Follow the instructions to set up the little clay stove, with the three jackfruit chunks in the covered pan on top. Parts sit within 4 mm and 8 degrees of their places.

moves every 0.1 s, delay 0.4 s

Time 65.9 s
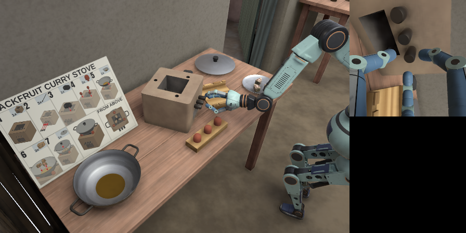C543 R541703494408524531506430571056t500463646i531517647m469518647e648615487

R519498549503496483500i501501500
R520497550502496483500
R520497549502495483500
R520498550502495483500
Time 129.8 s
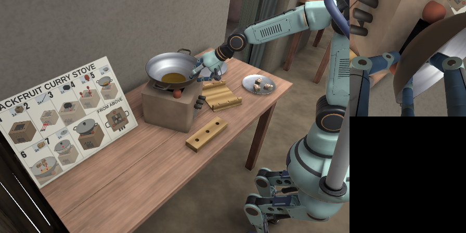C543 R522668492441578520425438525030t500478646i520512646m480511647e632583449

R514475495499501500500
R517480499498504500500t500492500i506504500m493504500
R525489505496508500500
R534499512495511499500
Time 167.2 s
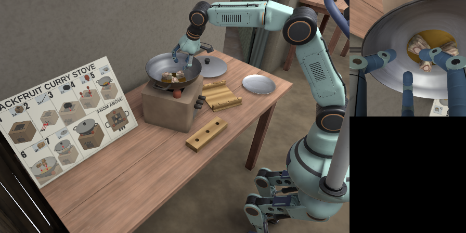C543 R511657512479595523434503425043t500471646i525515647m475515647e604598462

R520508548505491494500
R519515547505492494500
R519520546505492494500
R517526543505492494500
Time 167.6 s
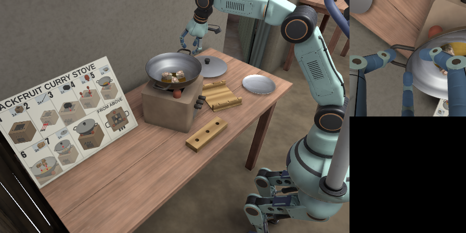C543 R521650531484595526446514417043t500471646i525515647m475515647e604600469

R516530542505492494500
R516532540504492495500
R517534539504492495500
R517535537505492494500
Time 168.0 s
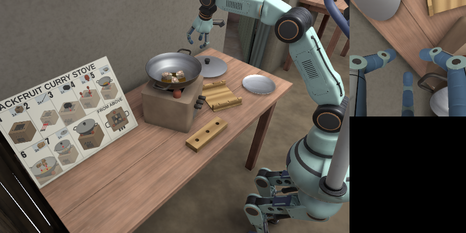C543 R530658552489595531459524412043t500471646i525515647m475515647e603605478

R517535537505492494500
R517535537505492494500
R517535538505492494500
R517535537505491494500
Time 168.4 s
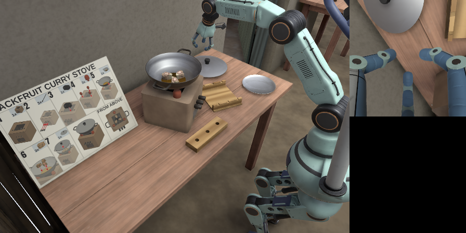C543 R536670567493594534470530409043t500471646i525515647m475515647e602609484

R516535537505491495500
R512534534504493495500
R509533529504494496500
R505527520503496497500
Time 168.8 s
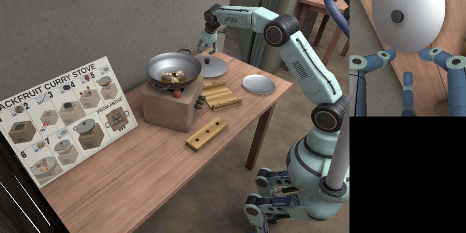C543 R545688586497592540487539409043t500471646i525515647m475515647e601619495

R502518511502498498500
R500509505
hold
hold
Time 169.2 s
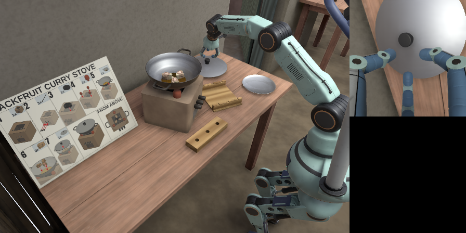C543 R550701599499590544499544410043t500471646i525515647m475515647e600628502

hold
R501509506
R502518512
R502521512
R501517510
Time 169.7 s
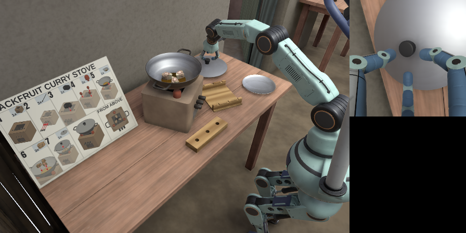C543 R550706602500589546502546411043t500471646i525515647m475515647e600631504

R500514507
R500513505
R500508503
hold
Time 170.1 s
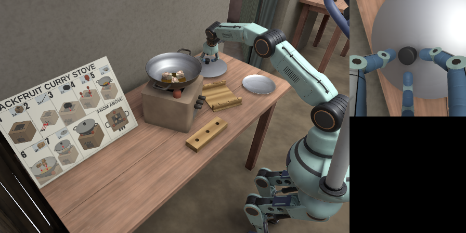C543 R551713606500589545502545411043t500471646i525515647m475515647e599639508

hold
Rt500505500i496498500m504497500
hold
Rt500505500i496498500m504497500
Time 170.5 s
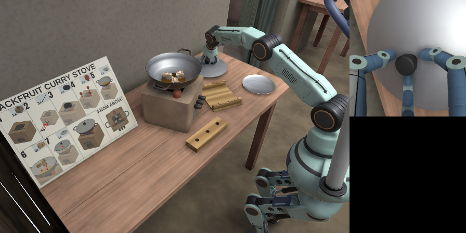C543 R551717608500589546502546411043t500471646i525515647m475515647e599642509

Rt500505500i496497500m505497500
Rt500505500i496497500m501500500
Rt500499500i496497500
Rt500499500i495498500
Rt500507497i493497497m509494496
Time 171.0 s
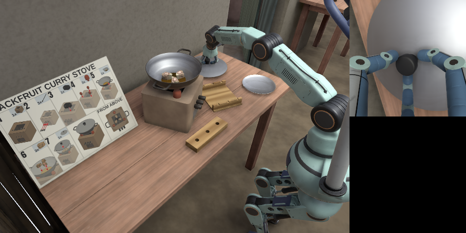C543 R551717608499589546502546411034t500475647i522513647m478513647e599642509

Rt500512496i488493494m515491494
Rm514491494
Rt500511495i488492493m515491493
Rm513491494
Rt500511495
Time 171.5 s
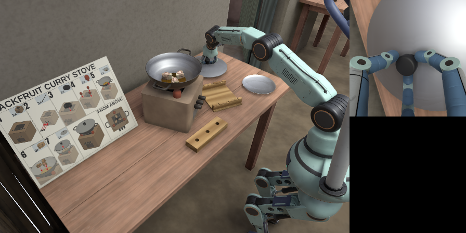C543 R551717608500589546502546411029t500477647i518510647m479513647e599642509

Ri488493493m513490493
hold
R500493500500499500500t500512495i487492493m514490492
R499481500500498500500
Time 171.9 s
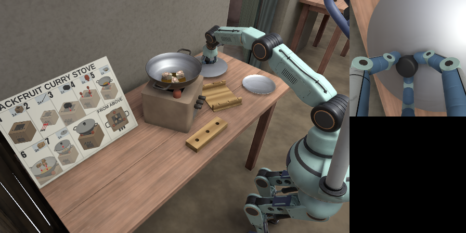C543 R551717608499589546502546411025t500479646i516510646m482512646e599642509

R498467496500497500500m515490492
R496457491500496500500t500513495i486491493m516489492
R493451486500494500500t500515494i485491492m517488491
R490451481500494500500
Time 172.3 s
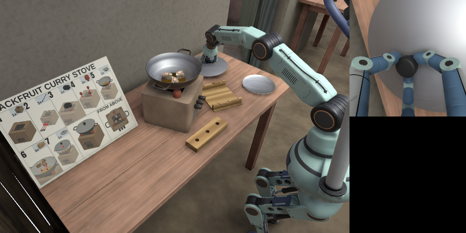C543 R550714608499589546503546411025t500479646i516509645m482512646e599641509

R489453479500494500500m517488490
R489453478500494500500
R489454478499494500500
R488454478499494500500
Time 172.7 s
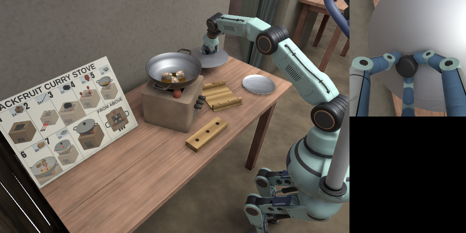C543 R548696603495589546509546412025t500480646i516509645m482512646e600632505

R487454477500493500500
R487454476500493500500
R487456474500494500500
R487458474500494500500
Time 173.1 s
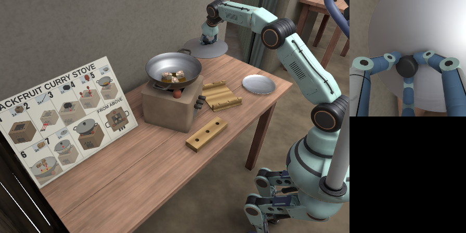C543 R542674593491589544518545413024t500480646i516509645m482512646e602620496

R485459471500493500500
R484461468499492500500
R483467464499492500500
R482473461500492499500
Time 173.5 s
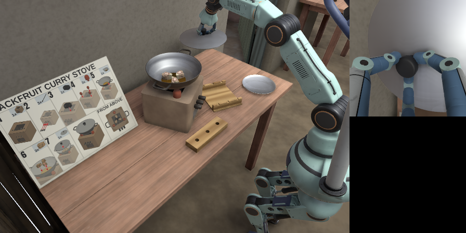C543 R537656583487589544525546415024t500480646i516509645m482512646e602615492

R480480456500492500500
R478488454500492500500
R479495454500493500500
R479501453499493500500
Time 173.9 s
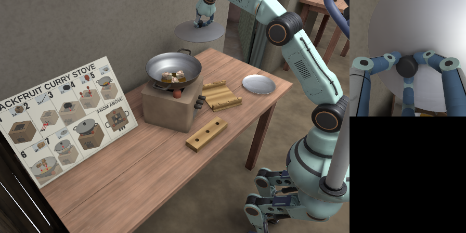C543 R529639566482589542537545419024t500480646i516509645m482512646e601610483

R479503452499493500500
R479505452499493500500
R479506452500493500500
R479506453500493500500
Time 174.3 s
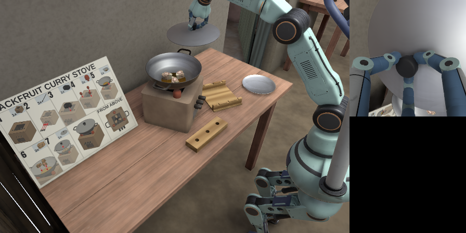C543 R519637546477589539546545423024t500480646i516509645m482512646e602602472

R479505453499493500500
R479505453499493500500t500515493i486491492m517487490
R480505455499493500500
R483505461499493500500
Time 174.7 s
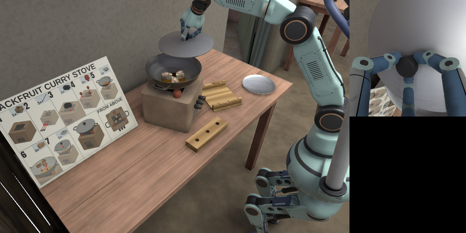C543 R509639524473589537554546429024t500480646i516509645m482512646e603598463

R487506471500494500500
R493508483500495500500
R497508493499497500500
hold
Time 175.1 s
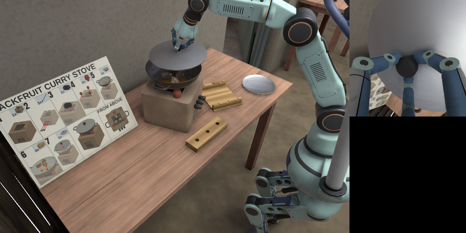C543 R501642505470589533561545435024t500480646i516509645m482512646e602597458

hold
hold
R501500499
R501501500500500501500
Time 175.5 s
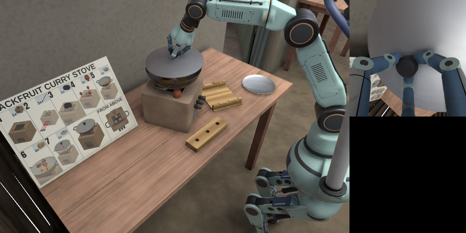C543 R498645500468589532564545437024t500480646i516509645m482512646e601597456

R500502500499500502500
R500502501
R501502501499500502500
R501503500
R500502500499500502500t501515492i486491493m516486490
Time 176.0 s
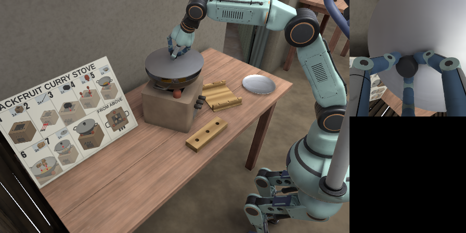C543 R498645500467589531563545437024t500480646i516509645m482512646e602597456

R500503500
R501503501499500501500
R501503501499500502500
R500504500
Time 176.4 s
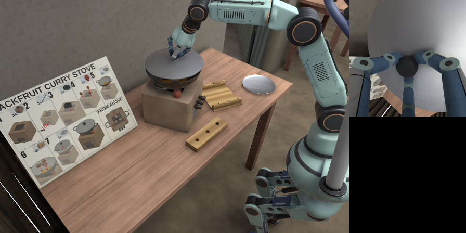C543 R498647500465589530562546436024t500480646i516509645m482512646e604596457

R500504500
R500504500
R500505500
R500505499
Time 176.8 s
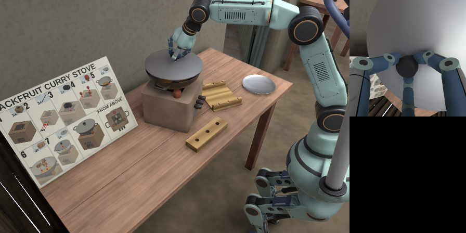C543 R499648501463588529561546436024t500480646i516509645m482512646e605595457

R500505499
R500504500
hold
R500499500t501515493i487493494
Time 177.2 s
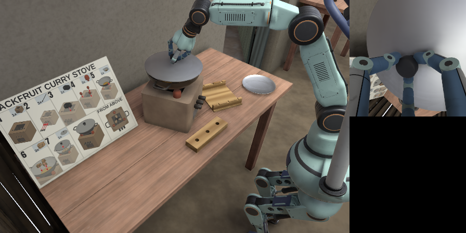C543 R498651501463588529561546436024t500480646i516509645m482512646e605595457

R500499500
hold
hold
hold
hold
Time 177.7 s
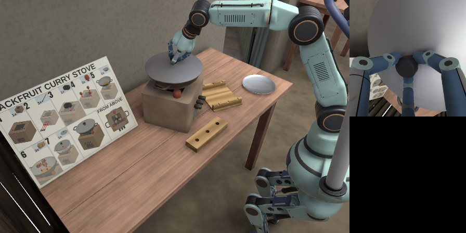C543 R498652501463588529561546436024t500480646i516509645m482512646e605595457

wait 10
Rt501516493m517486490
hold
hold
hold
hold
hold
hold
hold
hold
